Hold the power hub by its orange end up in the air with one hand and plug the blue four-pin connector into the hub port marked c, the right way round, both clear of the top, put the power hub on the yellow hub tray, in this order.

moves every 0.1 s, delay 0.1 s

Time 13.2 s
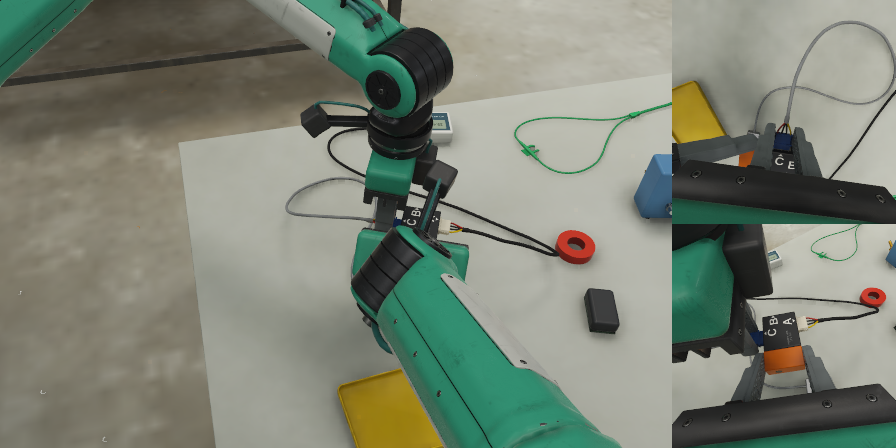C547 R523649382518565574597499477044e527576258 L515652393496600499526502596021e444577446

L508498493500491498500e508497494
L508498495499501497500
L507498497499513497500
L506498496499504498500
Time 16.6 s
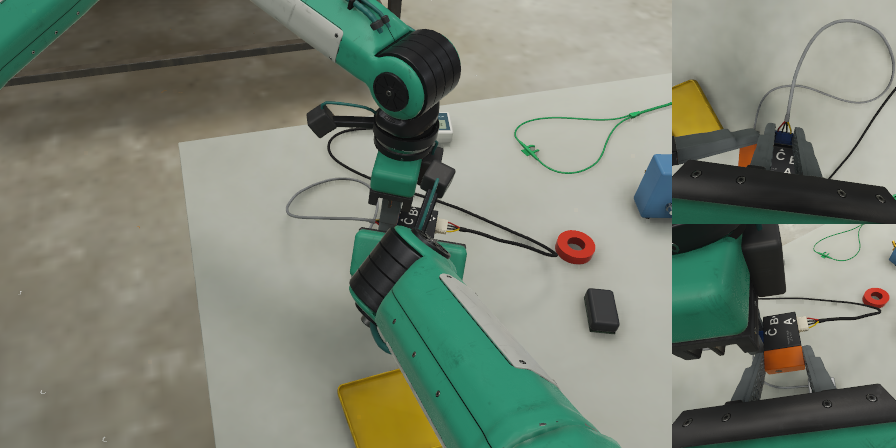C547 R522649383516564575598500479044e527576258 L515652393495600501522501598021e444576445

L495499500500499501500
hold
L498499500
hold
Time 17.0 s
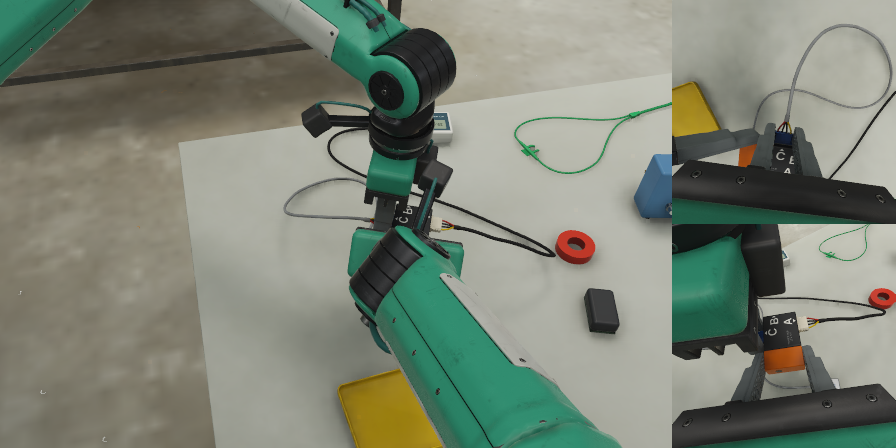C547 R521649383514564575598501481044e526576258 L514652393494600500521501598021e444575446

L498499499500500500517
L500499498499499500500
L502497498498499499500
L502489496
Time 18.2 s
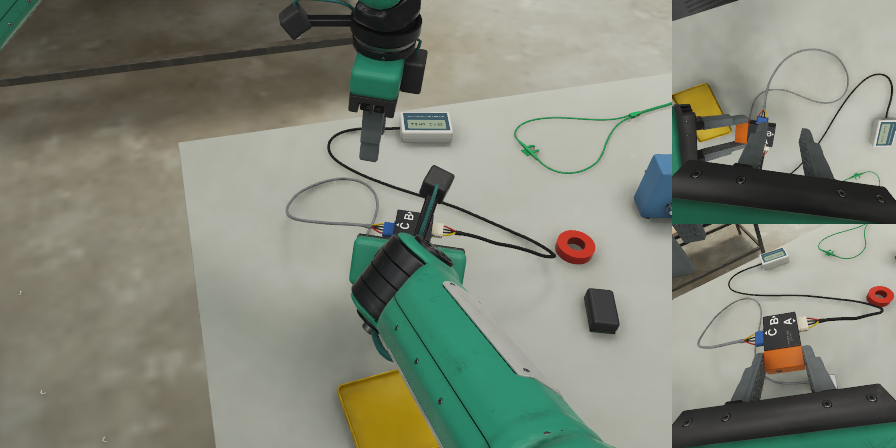C547 R521650378512564575599500484044e527575253 L508626402496600501520500598038e431566449

R502507457500484500500e490462482
R502508454500482499500e481443499
R503509454500481499500e474440514
R504513455500482499500e480459514 L498499500
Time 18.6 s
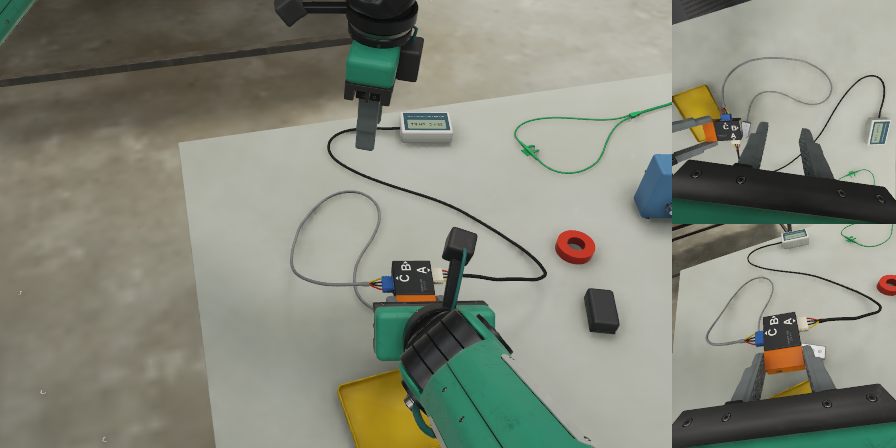C547 R522654360493564577600499509044e521556249 L508625403496600502520499598038e431566450

R501521455498482499500e497493495
R500527459499488499500e510518480
R500531465499494500500e513526477
R499526475e510524483
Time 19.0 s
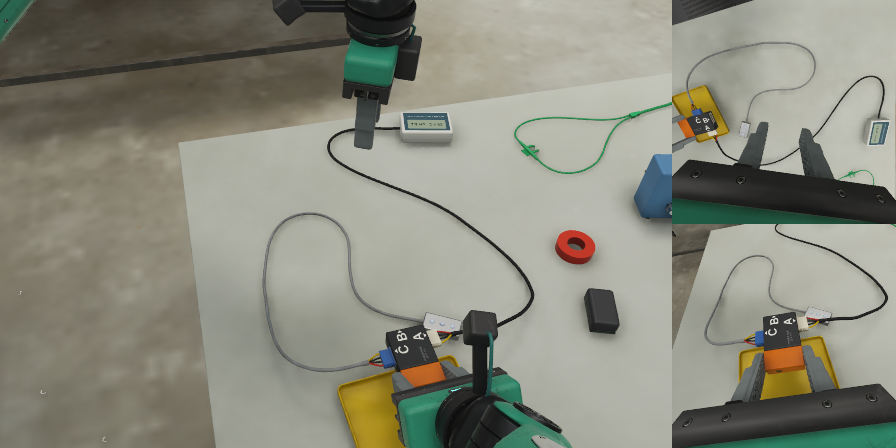C547 R522665344481565573596498527044e522559242 L508625403496600502520499598038e431566450

R498518484e507519488
R498509492
hold
hold
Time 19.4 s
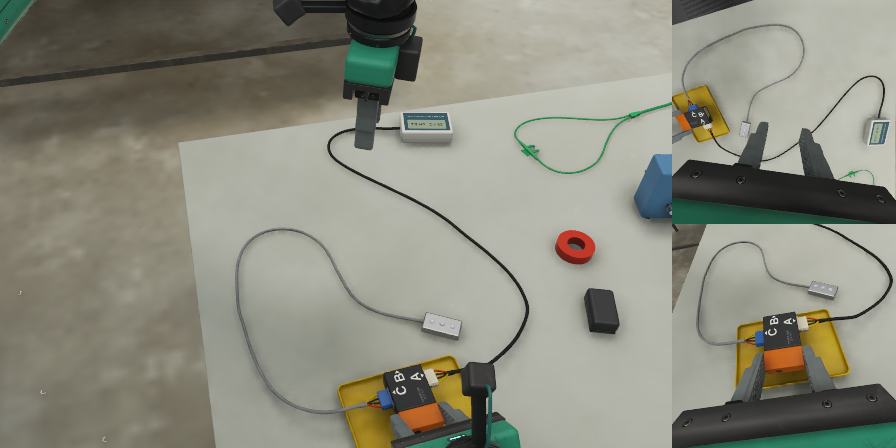C547 R522670340480566573596498527044e524564238 L508625403496600502520499598038e431566450

hold
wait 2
R499498500
hold
R499499500
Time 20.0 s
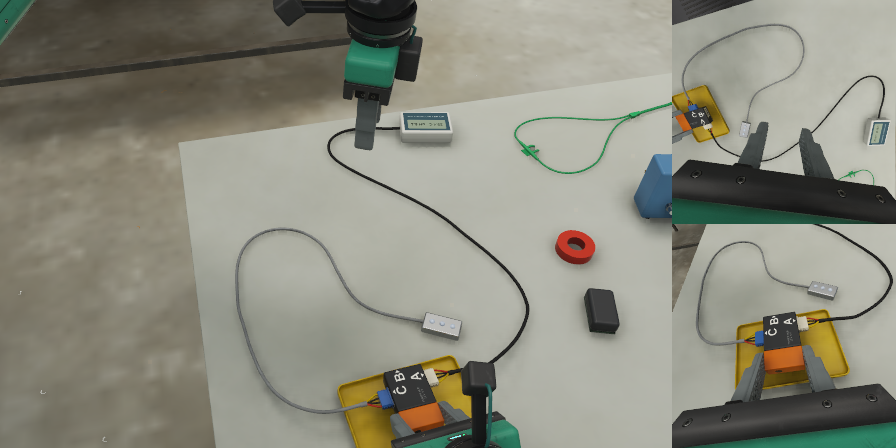C547 R522670340480566573596498527044e524564239 L508625403496600502520499598038e431566450

hold
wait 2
R499501500501499500500
R500503500501499501500
R501504500501499501500
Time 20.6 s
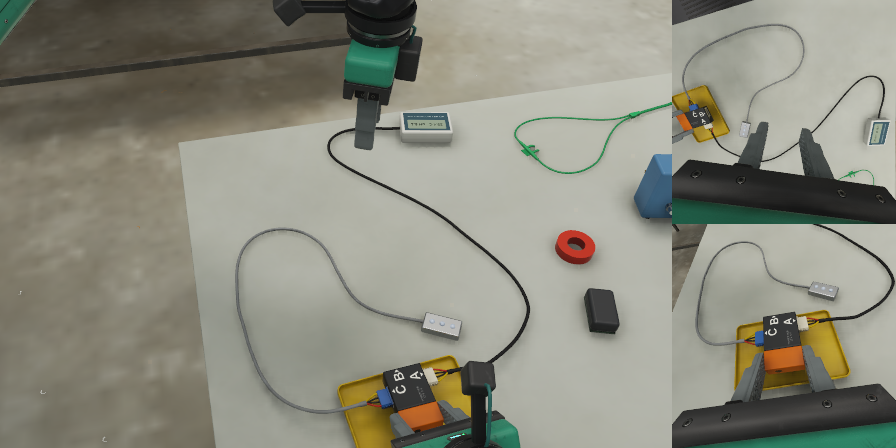C547 R522671340479565573596499528044e524565239 L508625403496600502520499598038e431566450

R501505501501499501500
R500505501502498501500
R499504500
R499504499501499500500
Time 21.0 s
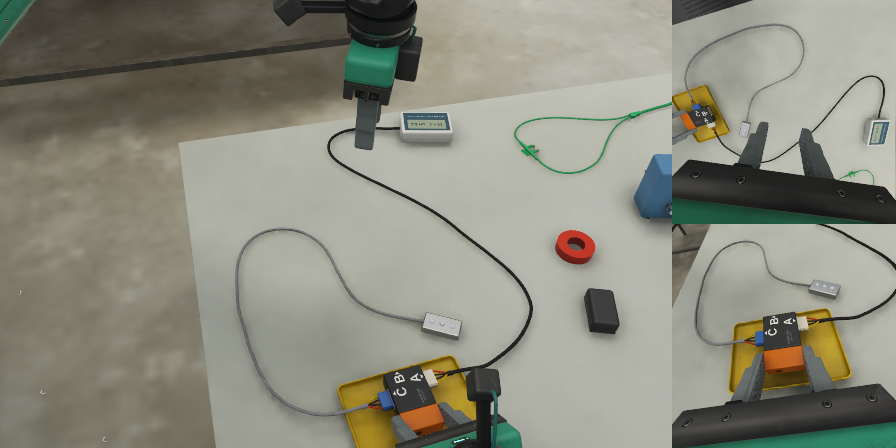C547 R523673341477563574595499530044e525568240 L508625403496600502520499598038e431566450

R499504499 L499499499
R499504500
R499503500
R499502499
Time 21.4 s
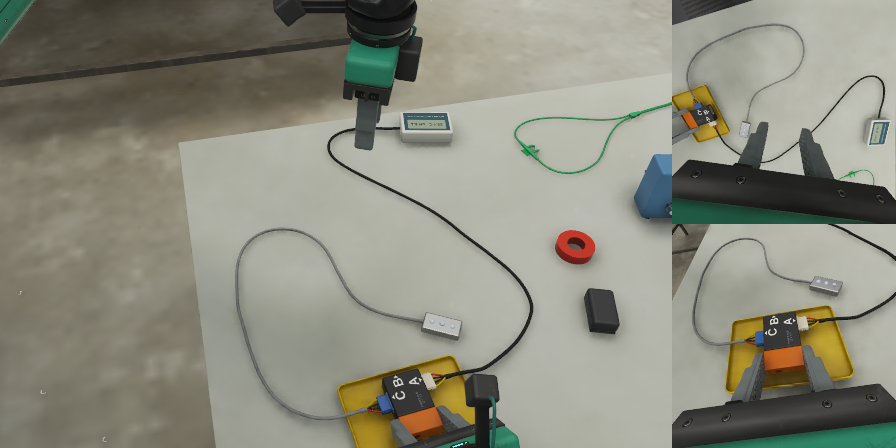C547 R523675341477563574595499531044e526570240 L508625403496600502520499598038e431566450

R499502499
R499502499
R499499499
hold
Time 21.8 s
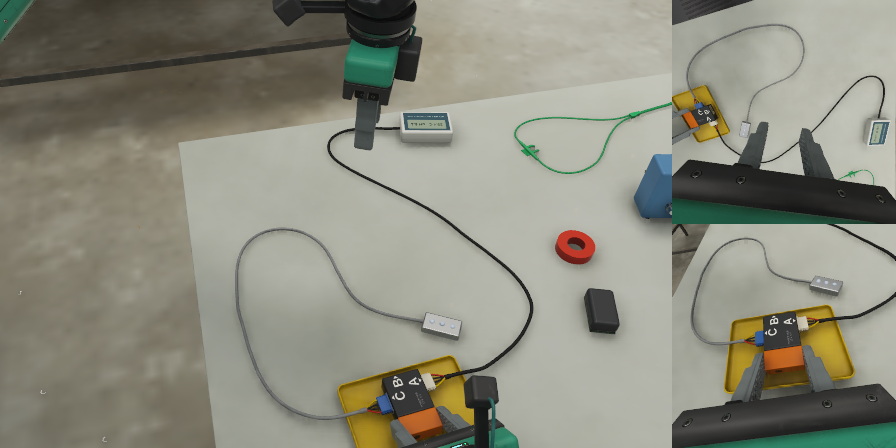C547 R523675341477563574595499531044e526571239 L508625403496600502520499598038e431566450

hold
hold
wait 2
R500499499500499500516
hold
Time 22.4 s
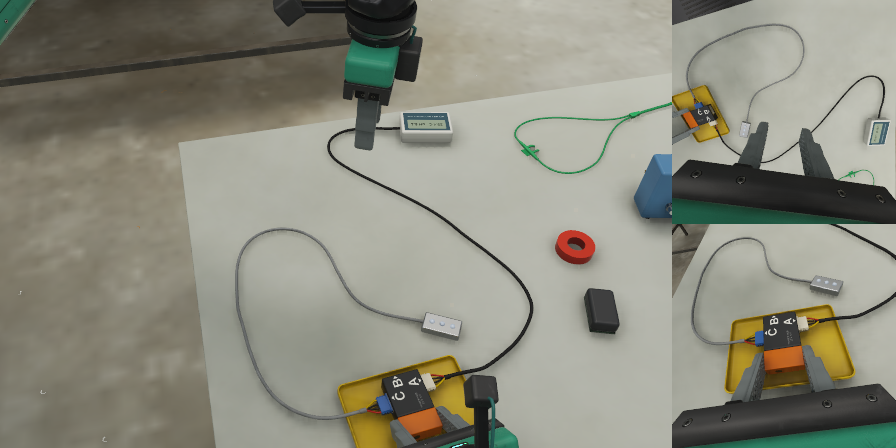C547 R523675341476563574595499531054e526570240 L508625403496600502520499598038e431566450

hold
hold
R499494499
R499485498
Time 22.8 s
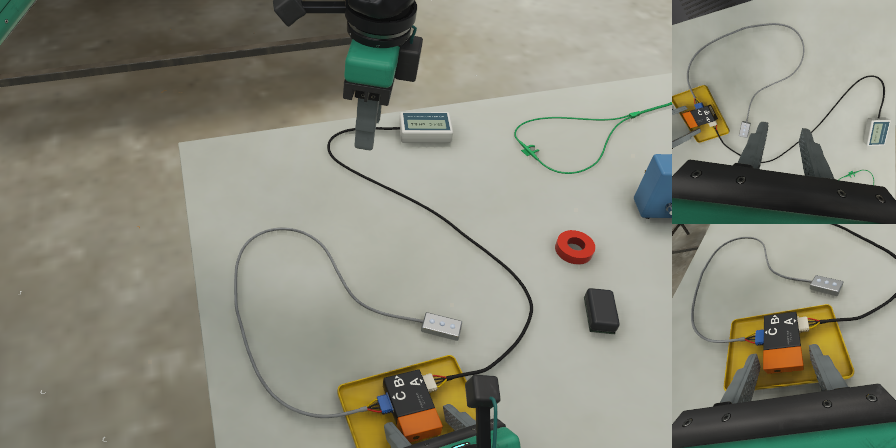C547 R523675341476563574595499531060e526569240 L508625403496600502520499598038e431566450

R501474495
R502463492
R503457489500501501500
R504455487
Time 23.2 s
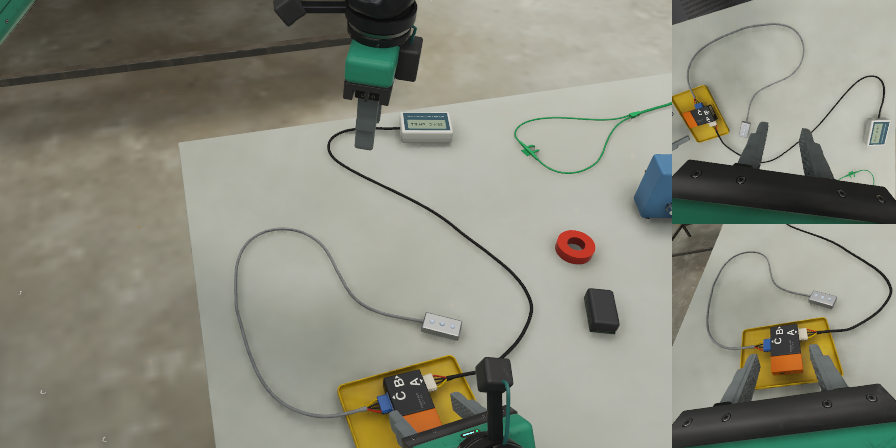C547 R524660338476563574595500531060e521558235 L508625403496600502520499598038e431566450

R504460487
R504468489
R502480493
R500491497
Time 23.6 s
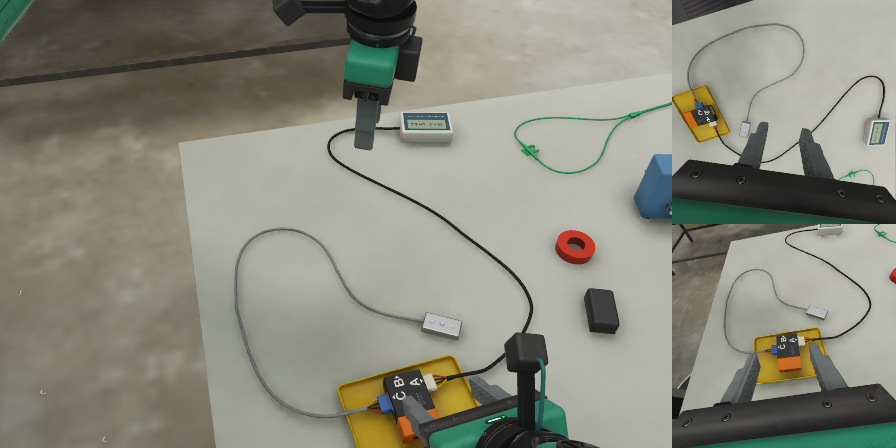C547 R525647333476563574595500531060e516550227 L508625403496600502520499598038e431566450

hold
hold
hold
hold
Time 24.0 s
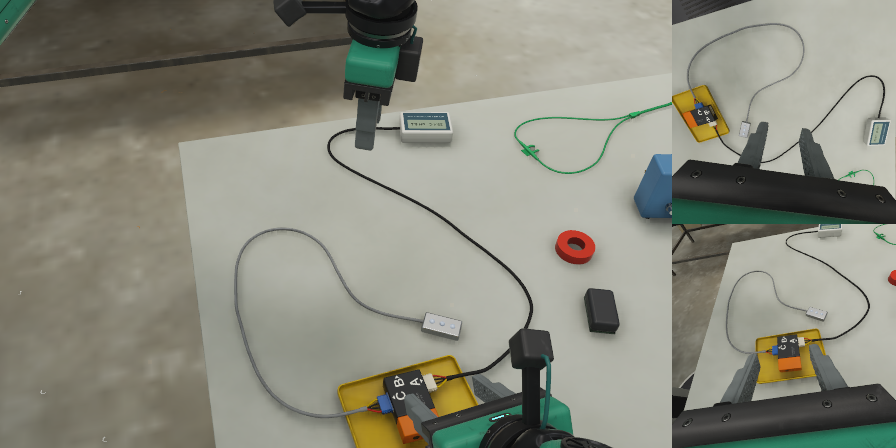C547 R525646333476563574595500531060e515550227 L508625403496600502520499598038e431566450

hold
hold
hold
hold
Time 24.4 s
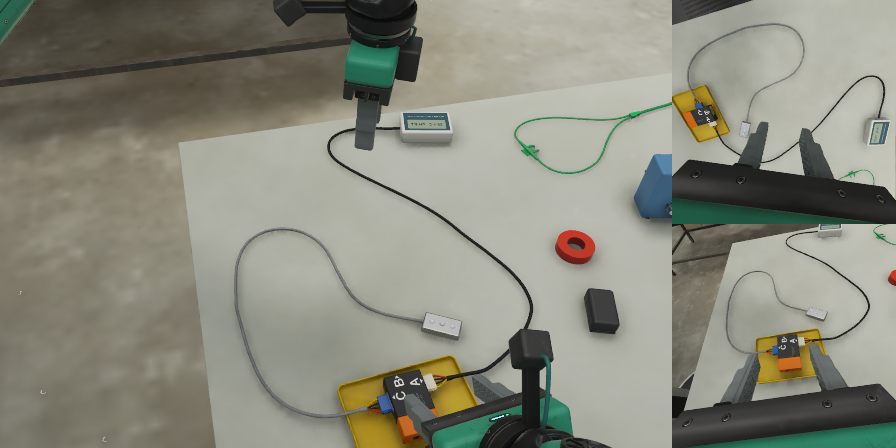C547 R525647333476563574595500531060e515550227 L508625403496600502520499598038e431566450

done
